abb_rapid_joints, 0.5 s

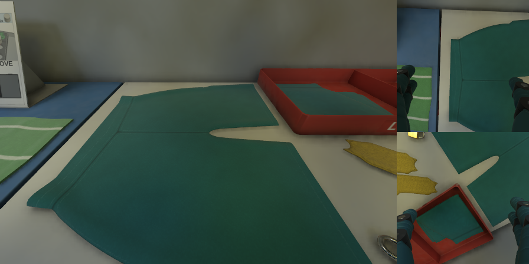R joints 102 59 -69 82 102 -103 -12, 509 -213 1122, 0 0 -100, 51 86 0, 126, tips 0 -75 146, 12 74 147, -12 74 147. L joints 83 57 -43 95 75 -101 139, 551 209 1115, 37 -2 -93, -3 -100 1, 126, tips 0 75 145, 12 -74 147, -12 -74 147. Torso joints 485. Base. Head 0 38. Camera 194 0 1054, 79 0 -62, 0 -100 0
T_ROB_R: MoveAbsJ [101.5,59.0,-68.6,81.8,102.5,-102.6,-12.5], vmax, fine, tool0;
T_ROB_R: g_MoveTo 126.1;
T_ROB_R: Set_thumb [0.0,-74.9,145.6];
T_ROB_R: Set_index [11.5,73.6,146.7];
T_ROB_R: Set_middle [-11.5,73.6,146.7];
T_ROB_L: MoveAbsJ [82.8,56.6,-42.6,95.4,74.7,-101.1,139.0], vmax, fine, tool0;
T_ROB_L: g_MoveTo 126.1;
T_ROB_L: Set_thumb [0.0,75.1,145.4];
T_ROB_L: Set_index [11.5,-74.1,146.5];
T_ROB_L: Set_middle [-11.5,-74.1,146.5];
Set_torso [485.3];
Set_base [0.0,0.0,0.0];
Set_head [0.0,38.0];

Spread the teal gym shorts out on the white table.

T_ROB_R: MoveAbsJ [100.4,61.5,-50.0,91.2,96.8,-112.6,-4.9], vmax, fine, tool0;
T_ROB_L: MoveAbsJ [84.7,56.6,-29.2,104.1,70.8,-111.1,141.8], vmax, fine, tool0;
Set_torso [435.1];
Set_base [0.0,-0.1,0.0];
